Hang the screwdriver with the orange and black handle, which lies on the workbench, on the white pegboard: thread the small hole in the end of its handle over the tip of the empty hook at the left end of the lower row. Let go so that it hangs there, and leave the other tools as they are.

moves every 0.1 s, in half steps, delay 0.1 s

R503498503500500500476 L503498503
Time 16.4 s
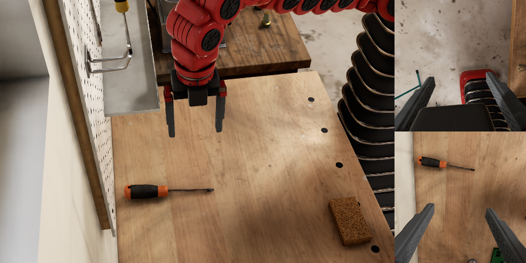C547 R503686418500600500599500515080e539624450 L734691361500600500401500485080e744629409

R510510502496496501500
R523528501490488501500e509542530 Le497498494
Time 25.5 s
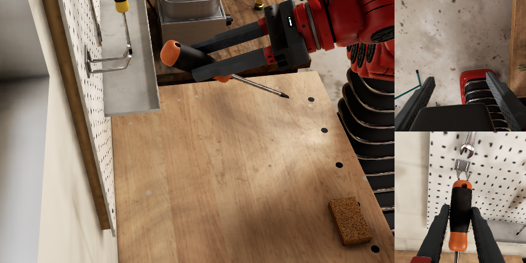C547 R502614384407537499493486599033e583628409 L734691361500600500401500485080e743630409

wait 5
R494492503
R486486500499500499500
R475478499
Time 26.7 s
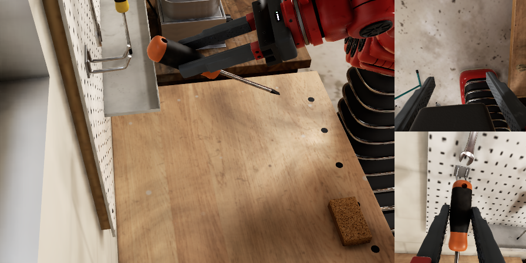C547 R497611383407538499494486599033e578624409 L734691361500600500401500485080e743630409

R473484498
R477490499500498500500
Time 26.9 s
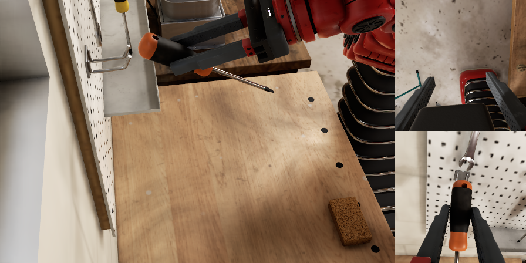C547 R494610382408538500494486599033e576621409 L734691361500600500401500485080e743630409

R482496501
R487502501
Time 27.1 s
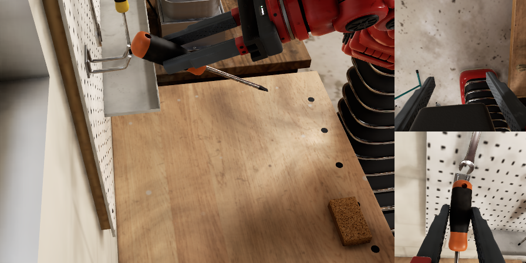C547 R492609382408538500494486599033e574620409 L734691361500600500401500485080e743630409

R493506501
R496508501
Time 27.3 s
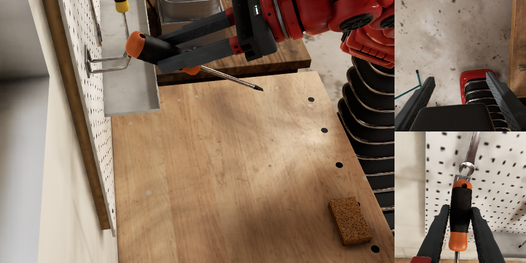C547 R491609382408538499494486599033e573619410 L734691361500600500401500485080e743630409

R496508501
R494510503499500501500
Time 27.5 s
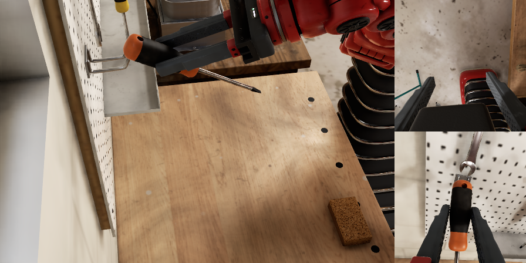C547 R490610382408538499493486599033e573620410 L734691361500600500401500485080e743630409

R493512504498500504500
R491514503498500507500
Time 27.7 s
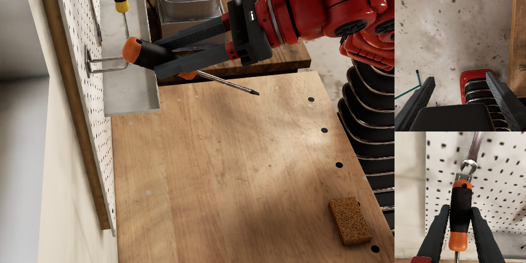C547 R490611382408538499493486599033e573621410 L734691361500600500401500485080e743630409

R491516503500500508500
R493516501498500510500
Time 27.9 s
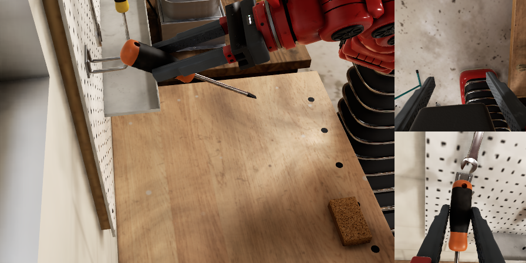C547 R489613382407537499493487599033e573623410 L734691361500600500401500485080e743630409

R491516503497500511500
R493512501497500511500
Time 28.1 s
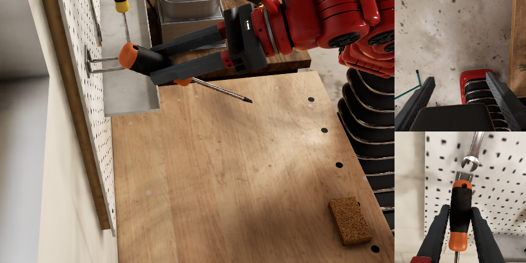C547 R488614381406535499494487599033e573626409 L734691361500600500401500485080e743630409

R493508501498500510500
R497506503500500508500
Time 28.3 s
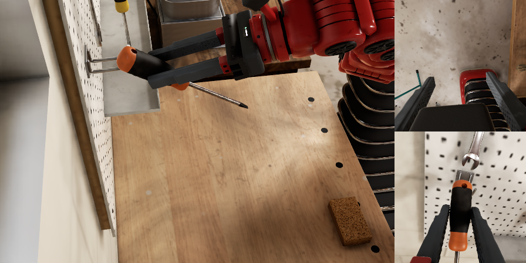C547 R487615381405532498494488599033e573630409 L734691361500600500401500485080e743630409

hold
hold
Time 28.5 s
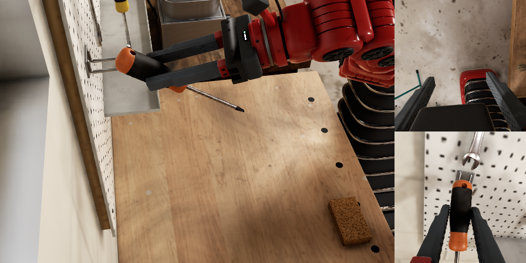C547 R487616381404530498494488599033e573632409 L734691361500600500401500485080e743630409

hold
hold
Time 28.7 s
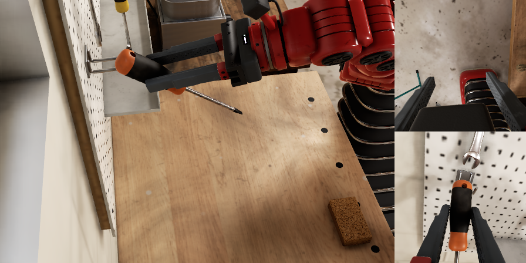C547 R487617381404528498494487599033e574633409 L734691361500600500401500485080e743630409

R503496503499502499525
hold
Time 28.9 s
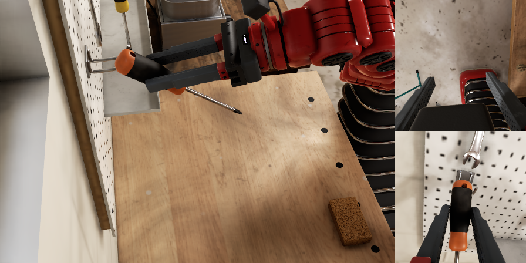C547 R487617381404528498494487599033e574633409 L734691361500600500401500485080e743630409

hold
R503496503500500500500
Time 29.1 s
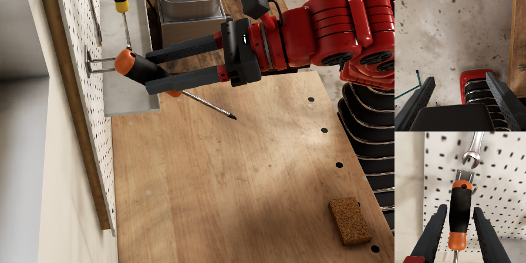C547 R487616381404528499495488599048e574633409 L734691361500600500401500485080e743630409

R506496503
R517492503
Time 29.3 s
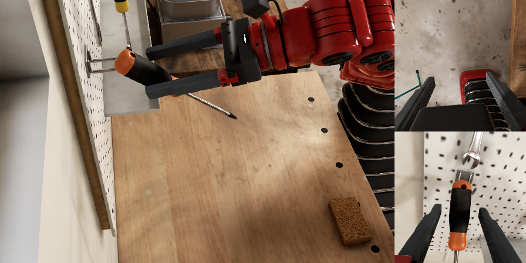C547 R487616381404529499495488599058e574633409 L734691361500600500401500485080e743630409

R534488504
R562478504
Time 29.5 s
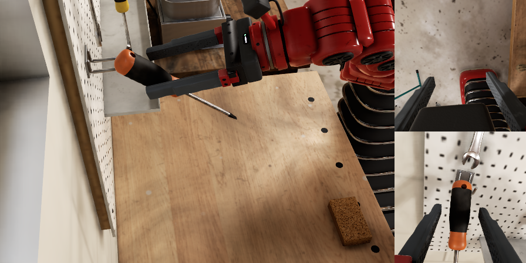C547 R487616381404529499495488599058e574633409 L734691361500600500401500485080e743630409

R588470505
R607464506
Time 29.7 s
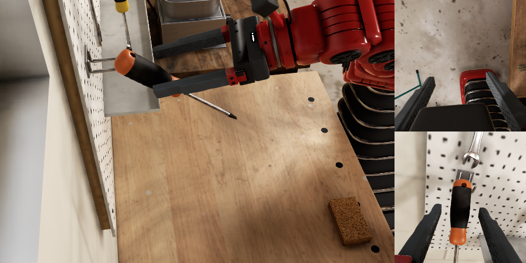C547 R490615381404528499495487599058e576633408 L734691361500600500401500485080e743630409

R613464506
R602466505
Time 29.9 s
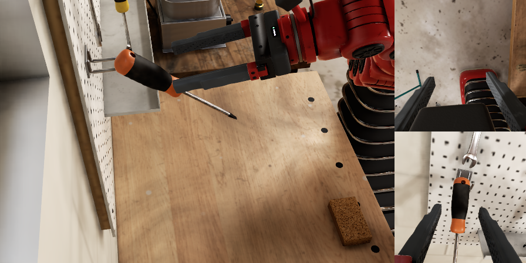C547 R498613381404528498494488599058e582632407 L734691361500600500401500485080e743630409

R585474505
R555482506
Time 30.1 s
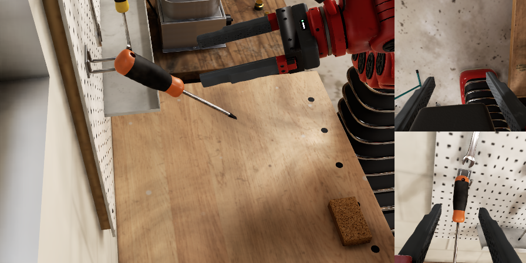C547 R506611381404528498494488599058e588631406 L734691361500600500401500485080e743630409

R531488504
hold
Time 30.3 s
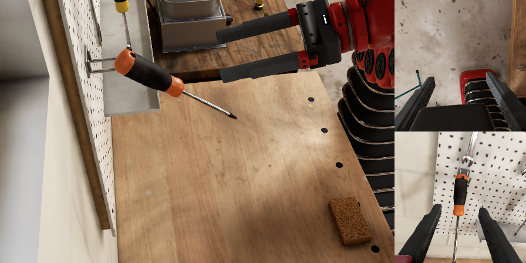C547 R512609382404528498495488599058e592630406 L735691361500600500401500485080e743630409

hold
R501498504
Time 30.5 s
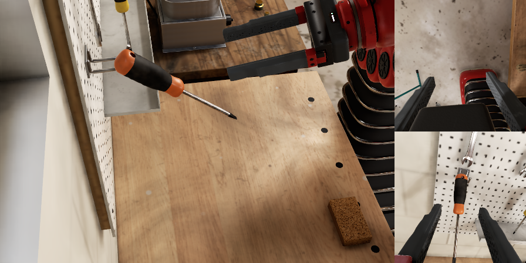C547 R513608382404528498495488599058e593630406 L734691361500600500401500485080e743630409

hold
hold
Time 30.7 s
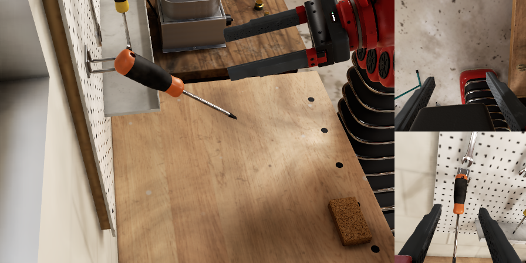C547 R513608382404528499495488599058e593630406 L734691361500600500401500485080e743630409

hold
hold
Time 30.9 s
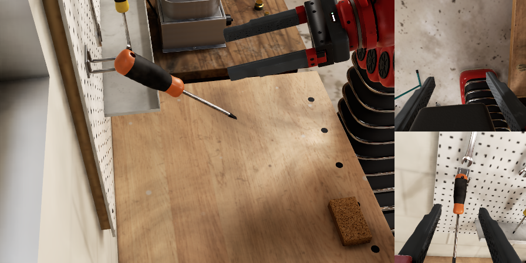C547 R513608382404528499495488599058e593630406 L734691361500600500401500485080e743630409

hold
hold
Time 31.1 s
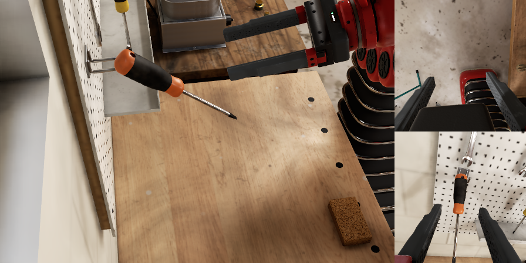C547 R513608382404528499495488599058e593630406 L734691361500600500401500485080e743630409

hold
hold
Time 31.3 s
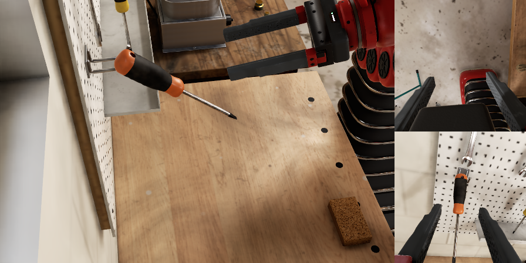C547 R513608382404528499495488599058e593630406 L734691361500600500401500485080e743630409

done
